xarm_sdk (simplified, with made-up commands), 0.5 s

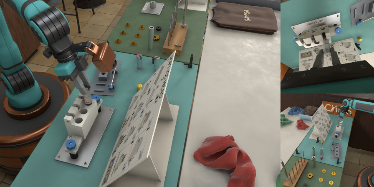R 667 -241 991, 31 4 -95, -9 100 1, 23. Camera 1051 -753 1572, -25 67 -70, 93 36 0
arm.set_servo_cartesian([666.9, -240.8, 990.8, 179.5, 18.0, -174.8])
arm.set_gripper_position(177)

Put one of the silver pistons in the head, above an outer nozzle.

arm.set_servo_cartesian([666.2, -241.1, 983.9, 179.5, 18.0, -174.8])
arm.set_gripper_position(0)
